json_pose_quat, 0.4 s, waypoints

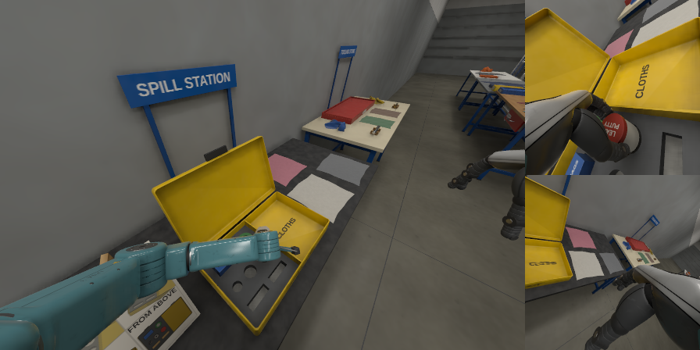R 400 -335 468, 0 0 -100, 100 0 0, 96, tips 15 -12 123, 21 106 124, 4 106 125. L 472 69 82, 0 0 -100, -94 -34 0, 47, tips 15 -15 124, 22 -78 125, 4 -77 126. Base. Camera 115 15 701, 79 14 -60, 17 -99 0
{"right": {"position": [0.400, -0.335, 0.468], "rotation": [0.000, 0.707, 0.707, 0.000], "gripper": 0.096, "thumb": [0.015, -0.012, 0.123], "index": [0.021, 0.106, 0.124], "middle": [0.004, 0.106, 0.125]}, "left": {"position": [0.472, 0.069, 0.082], "rotation": [0.002, 0.819, -0.573, 0.000], "gripper": 0.047, "thumb": [0.015, -0.015, 0.124], "index": [0.022, -0.078, 0.125], "middle": [0.004, -0.077, 0.126]}, "base": [0.000, 0.000, 0.000]}

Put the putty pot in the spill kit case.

{"right": {"position": [0.400, -0.334, 0.468]}, "left": {"position": [0.472, 0.069, 0.072], "rotation": [0.002, 0.819, -0.573, 0.001], "gripper": 0.033, "thumb": [0.015, -0.032, 0.121], "index": [0.021, -0.068, 0.124], "middle": [0.004, -0.071, 0.124]}}
